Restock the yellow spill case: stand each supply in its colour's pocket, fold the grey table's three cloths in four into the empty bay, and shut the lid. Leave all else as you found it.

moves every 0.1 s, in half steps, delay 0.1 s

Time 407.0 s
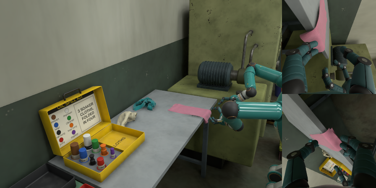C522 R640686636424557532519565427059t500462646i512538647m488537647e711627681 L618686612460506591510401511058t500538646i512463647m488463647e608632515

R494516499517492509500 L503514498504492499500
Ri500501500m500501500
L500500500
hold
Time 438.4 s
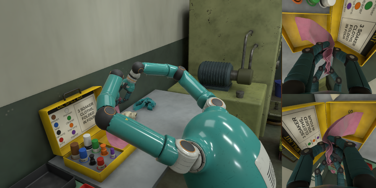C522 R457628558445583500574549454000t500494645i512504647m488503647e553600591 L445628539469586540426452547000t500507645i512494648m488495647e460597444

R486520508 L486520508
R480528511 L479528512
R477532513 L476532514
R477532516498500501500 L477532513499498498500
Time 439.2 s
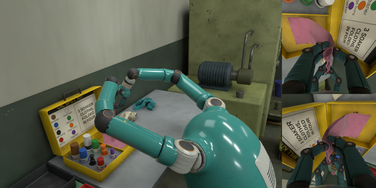C522 R448640563446584498575547453000t500494645i512504647m488503647e547608591 L436640544469587538426453547000t500507645i512494648m488495647e457604449

R477534513e490514497 L477534513499498498500e498512514
R478532515 L478532515
R480530513500500500500 L477532513
R480532513499500498500 L479532512
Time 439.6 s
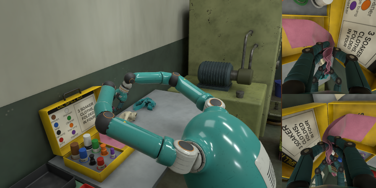C522 R443647566446584498575547453000t500494645i512504647m488503647e544611591 L431647547469587537425453547000t500507645i512494648m488495647e457607452

R480532513 L479532512498500501500
R480532513 L479532512
R480532513500500500500 L480532513
R480532513 L479532512499500498500
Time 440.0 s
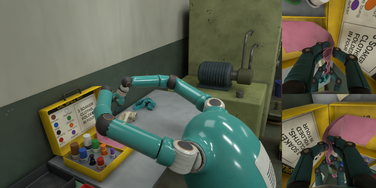C522 R438654569446584497575546453000t500494645i512504647m488503647e541615590 L426655550469588536425454547000t500507645i512494648m488495647e457612456

R483528511499500498500 L482528509
R489524506 L491524507
R500518500 L500516500498498501500
R511514494499500498500 L509512493499498498500
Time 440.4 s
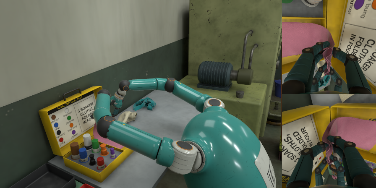C522 R435660571447585497576545453000t500494645i512504647m488503647e539619589 L423661552469588536425455547000t500507645i512494648m488495647e456615458

R520508489498500497500 L518508488498500497500
R524504486498500497500e514490512 L523506484e495490484
R526504485 L526506482498500497500
R528506483498500497500 L528508483
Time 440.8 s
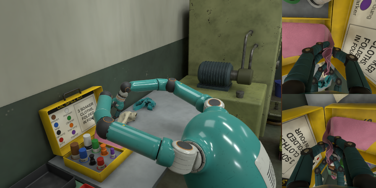C522 R440662568448586496576543452000t500494645i512504647m488503647e542617591 L428662549470589534424456548000t500507645i512494648m488495647e456614454

R528514483496500495500 L528512483496500495500
R526516485496500495500 L525516483496500495500
R526520485496500495500 L525520483496500495500
R528520483496498495500 L526522482496500495500
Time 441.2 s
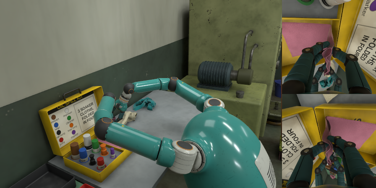C522 R446666564451587493578540451000t500494645i512504647m488503647e545618594 L434666545473591532422460549000t500507645i512494648m488495647e455614451

R529520485498498497500 L528522483496500495500
R529522485496500495500 L528520483496500495500
R524522486495500497500 L523520484495500497500
R520520487495500497500 L520520487e499498493
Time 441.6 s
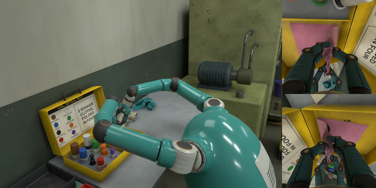C522 R452670560453588491579536450000t500494645i512504647m488503647e548620596 L440670541476592529421464550000t500507645i512494648m488495647e454615449

R517520489496500495500 L517520489496498495500
R517520492496500495500e505500503 L515518490496498495500
R515518493496498495500 L514520492496500495500
R514518492 L511520491496500495500
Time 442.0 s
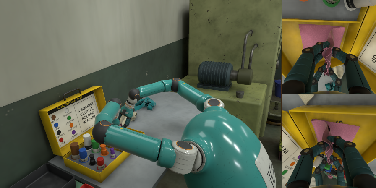C522 R455674558456589489580533450000t500494645i512504647m488503647e549621597 L443674539478594527420466550000t500507645i512494648m488495647e453616449

R514520492496500498500 L511520491496500495500
R512516493495500497500 L512518493
R508512497 L509512495497500500500
R506508498499500498500 L505508496499500498500
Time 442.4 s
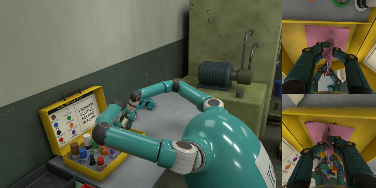C522 R458678557458590486581530449000t500494645i512504647m488503647e550622598 L446678538480595525419469550000t500507645i512494648m488495647e453617449

L503504498499500498500
hold
R500500500
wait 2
R503504498 L502504499
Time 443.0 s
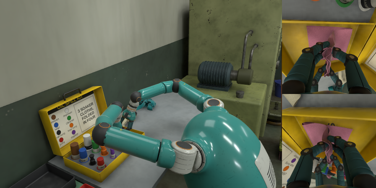C522 R459679556458590486581530449000t500494645i512504647m488503647e550623598 L447679537480595524419470551000t500507645i512494648m488495647e453617449

R506510495499500498500 L506510495499500498500
R514516492 L510518490497500500500
R517522486499500498500 L513522487496498498500
R517522489499500498500 L514522489
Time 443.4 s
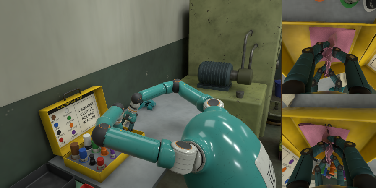C522 R461682554459590485581528449000t500494645i512504647m488503647e551624599 L449682535481596522419472551000t500507645i512494648m488495647e453619448

R514520492498500497500 L511518491499500498500
R511516494 L508514494499500498500
R508514494 L506514495499500498500
R506510498499500498500 L505510496
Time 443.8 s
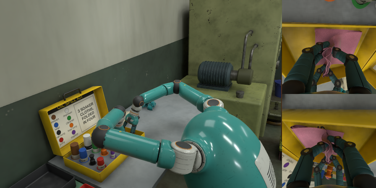C522 R463686552460590484582527449000t500494645i512504647m488503647e551626599 L451686534482596521418473551000t500507645i512494648m488495647e452620448

R504506499 L503506498499500498500
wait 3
Rt500528482i500478487m500477487 Lt500472482i500525485m500524486
Rt500511492i500493494m500493494 Lt500489492i500509493m500508494
Rt500491499i500512499m500512499 Lt500509499i500491498m500490498
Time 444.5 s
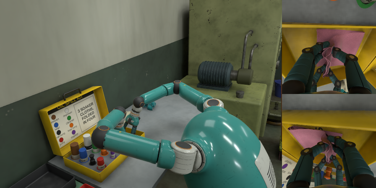C522 R464687552461591484582526449000t500493645i512504647m488503647e551626599 L451687534483596521418474551000t500507645i512494648m488495647e452621448

Rt500484500i500518500m500518500 Lt500516501i500484499m500484499
Rt500481501i500519501m500519500 Lt500519502i500483500m500482500
Rt500489501i500511501m500511501 Lt500511502i500489501m500489501
Lt500503500i500496500
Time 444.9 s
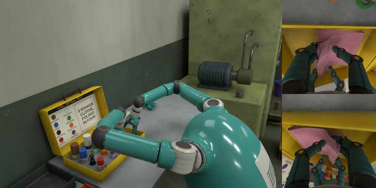C522 R464687552461591484582526449026t500478645i512521646m488521646e552626599 L451687533483596521418474551026t500522645i512479646m488479646e452621448

Rt500501500i500500501 Lm500500501
Rm500499500 Lt500499500
Ri500499500m500499500
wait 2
L502498499
R502496499t500499501i500501500m500501500 L503494498t500501500m500499499
R505490496500500497500 L505490496499500498500
